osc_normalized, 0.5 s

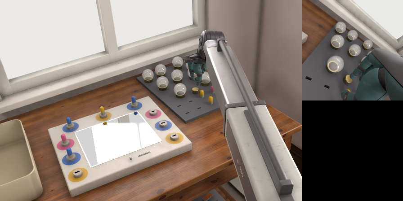R 644 -609 892, 0 0 -100, 84 -54 0, 11, tips 15 26 122, 15 69 123, 6 36 86, -9 31 78, -18 32 70. Base. Camera -5 374 1566, 57 -62 -54, -78 -62 -10

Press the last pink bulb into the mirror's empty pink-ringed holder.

[-0.153, -0.471, -0.111, 0.008, -0.001, -0.011, 0.75, 0.000, 0.000, 0.000, 0.000, 0.000, 0.000, 0.000, 0.000, 0.000, 0.000, 0.000, 0.000, 0.000, 0.000, 0.000, 0.000, 0.000, 0.000]
